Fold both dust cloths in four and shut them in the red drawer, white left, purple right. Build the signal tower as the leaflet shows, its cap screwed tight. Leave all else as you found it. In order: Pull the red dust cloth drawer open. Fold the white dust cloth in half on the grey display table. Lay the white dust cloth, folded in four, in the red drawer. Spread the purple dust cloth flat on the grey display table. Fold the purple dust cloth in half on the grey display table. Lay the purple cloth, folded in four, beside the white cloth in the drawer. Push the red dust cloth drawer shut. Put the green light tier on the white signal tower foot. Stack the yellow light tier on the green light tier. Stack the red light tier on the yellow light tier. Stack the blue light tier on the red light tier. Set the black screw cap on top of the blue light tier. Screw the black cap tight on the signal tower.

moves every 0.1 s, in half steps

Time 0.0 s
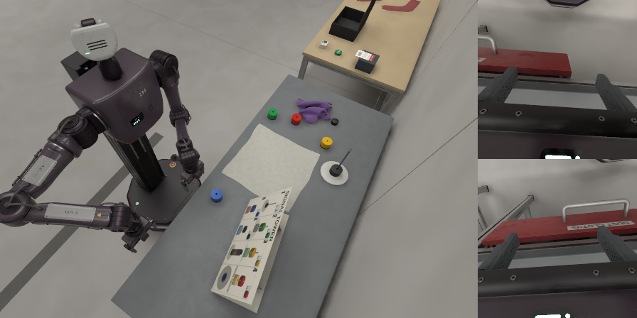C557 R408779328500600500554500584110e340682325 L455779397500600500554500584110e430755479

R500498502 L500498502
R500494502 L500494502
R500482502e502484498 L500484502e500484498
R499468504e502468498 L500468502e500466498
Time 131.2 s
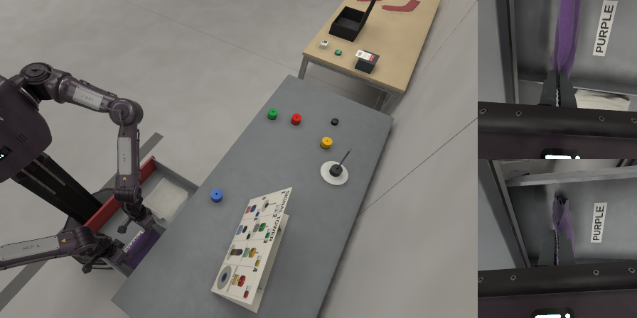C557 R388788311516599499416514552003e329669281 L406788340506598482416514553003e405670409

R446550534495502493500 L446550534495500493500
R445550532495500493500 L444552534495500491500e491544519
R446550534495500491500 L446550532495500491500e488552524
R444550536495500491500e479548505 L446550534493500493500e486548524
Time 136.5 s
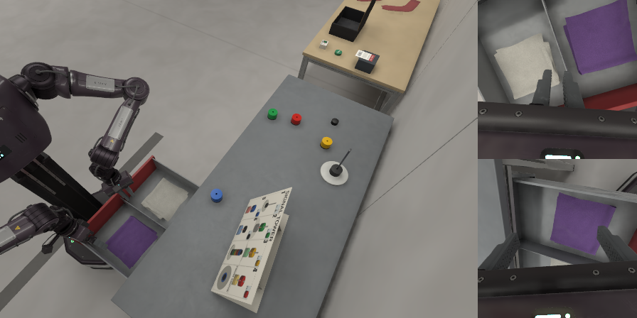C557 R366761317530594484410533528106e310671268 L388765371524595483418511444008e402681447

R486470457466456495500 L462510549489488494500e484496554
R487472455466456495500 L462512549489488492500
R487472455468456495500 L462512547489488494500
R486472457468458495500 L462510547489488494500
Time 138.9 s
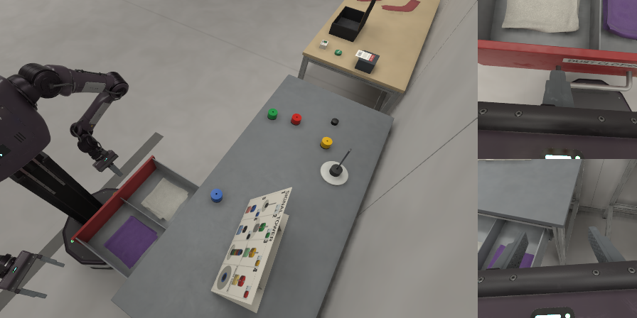C557 R355736282579558480475500403085e239657267 L356798413551579468447500415000e367701477

L505564497
L511538494
L518518489
L522506487
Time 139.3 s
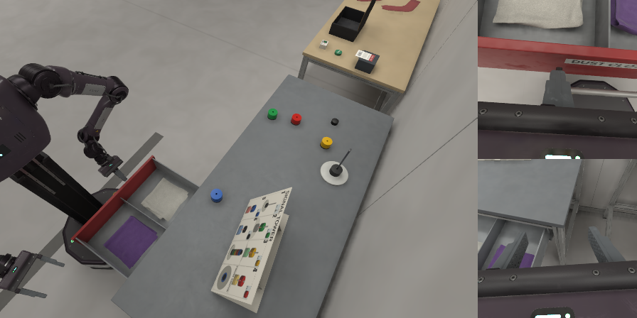C557 R355736282579558480475500403085e239657268 L360805411551580467447499415000e367704474

R498500502 L522500487
L524498486
L527498484
L542500474
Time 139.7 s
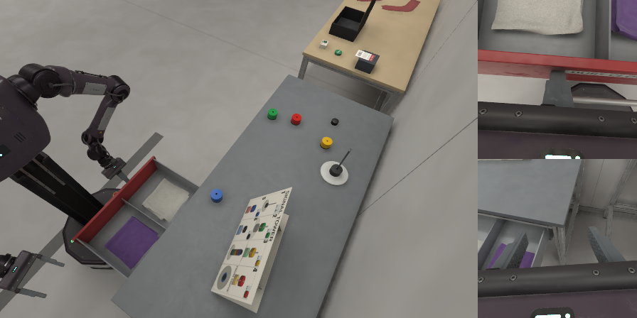C557 R355736282579558480475500403085e239657268 L365805408550580468447500415000e369703474

L561498461
L574498453
L583498448
L587498447
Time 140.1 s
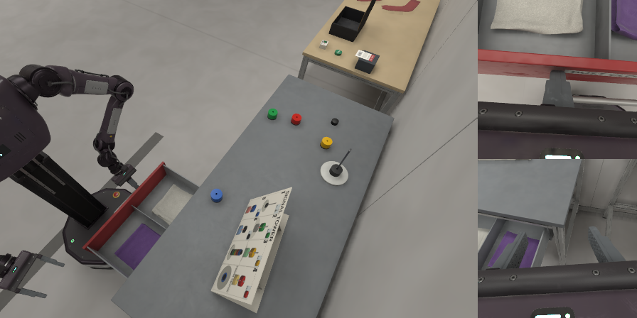C557 R355736282579558480475500403085e239657268 L381806398550580468447499415000e374700472

L585496446
L585496448
L585496446
L585496446
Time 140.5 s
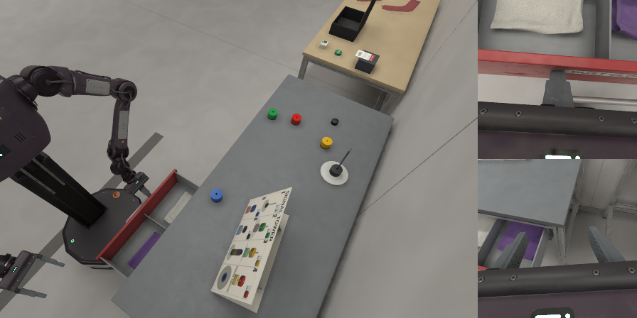C557 R355736282579558480475500403085e239657268 L399806387550581468447500415000e379699468

L585496446e524504465
L585496446
L587494447
L585494446
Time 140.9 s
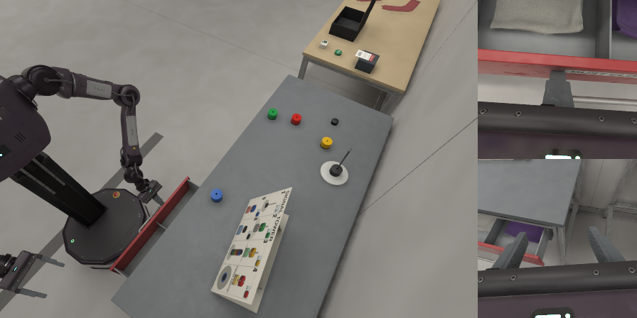C557 R355736282579558480475500403085e239657268 L416806376550581468446500416000e384701461

L585494446
L578494451
L567494458
L552494467
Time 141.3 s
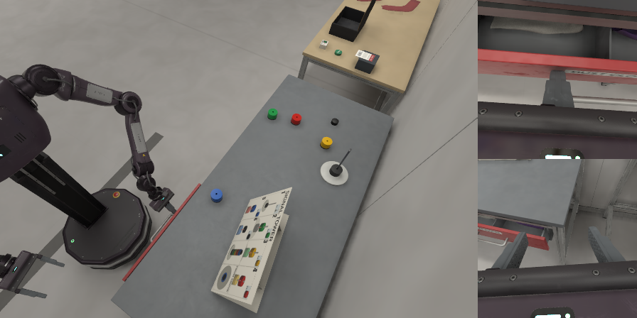C557 R355736282579558480475500403085e239657268 L432806366550580468447500415000e387703452

L536496477
L518496489
hold
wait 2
L502498498
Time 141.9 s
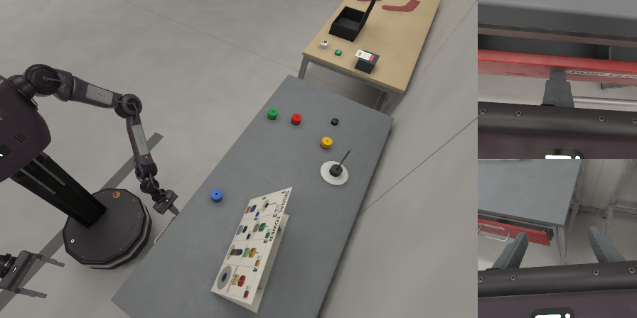C557 R355736282579558480475500403085e239657268 L435805364551580468447499415000e387703448

hold
L502498498
L502498498
L505498497
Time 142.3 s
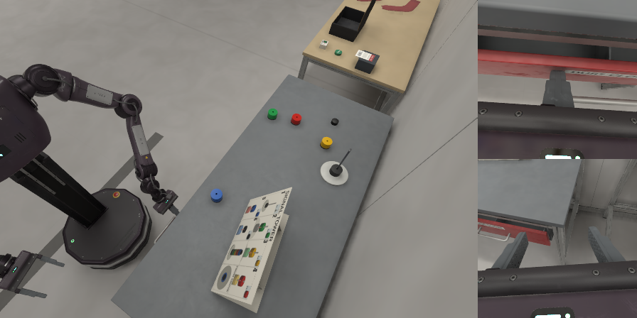C557 R355736282579558480475500403085e239657268 L436805364551580468447500415000e387703448

hold
L502498498
L502498498
L505498497
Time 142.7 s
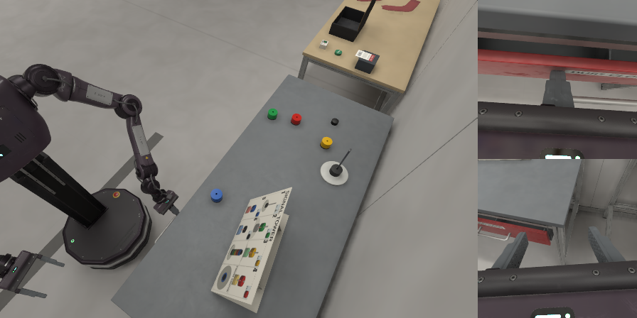C557 R355736282579558480475500403085e239657268 L436805363551580468447500415000e387703448

hold
L502498498
L502498498
hold
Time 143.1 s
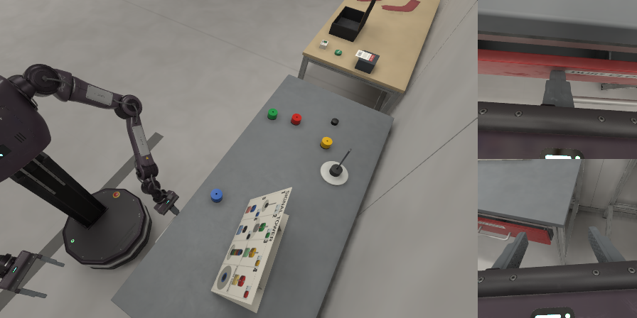C557 R355736282579558480475500403085e239657268 L437805363551580468447500415000e388703447

L503498496
L505498497
hold
L502498498
L502498498
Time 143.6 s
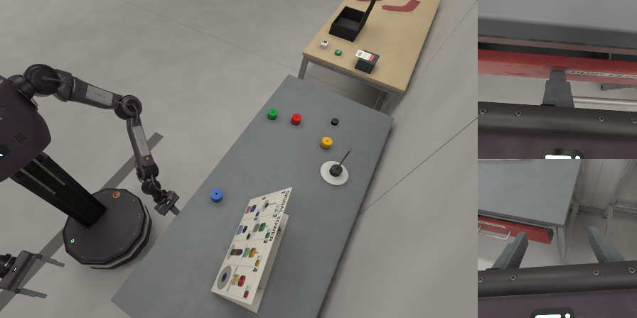C557 R355736282579558480475500403085e239657268 L437805363551580468447500415000e388704447

L505498497
hold
hold
hold
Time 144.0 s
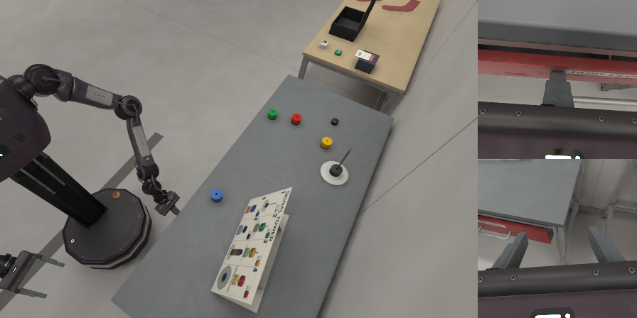C557 R355736282579558480475500403085e239657268 L438805362551580468447500415000e388704446

L489484508
L473470518
L455454532500500498500
L446438538498502498540
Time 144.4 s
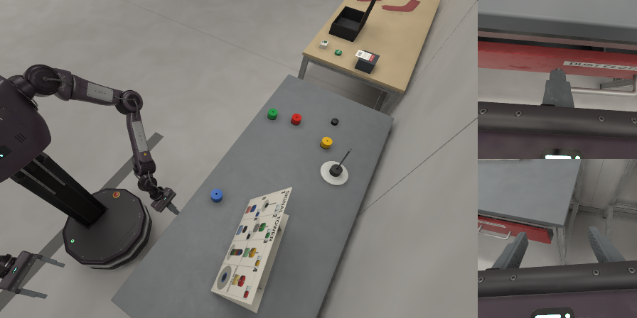C557 R355736282579558480475500403085e239657268 L433799366551580468447500415000e388700454

L450424537497506495540
L461414530495508493540
L472408526491512491540
L478404523489514490540
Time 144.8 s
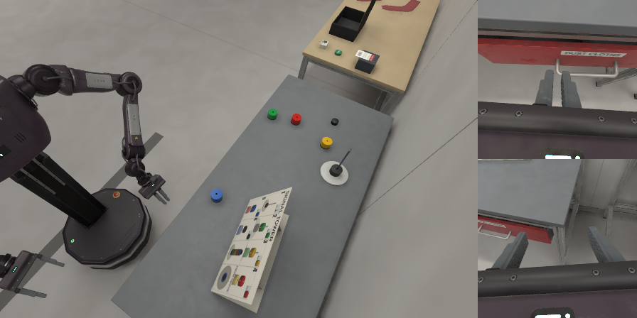C557 R355736282579558480475500403085e239657268 L424780373553575461442499419018e387689469

L483402520490514488540
L483400520490514488540
L483400520490514488539
L483400518490516488500
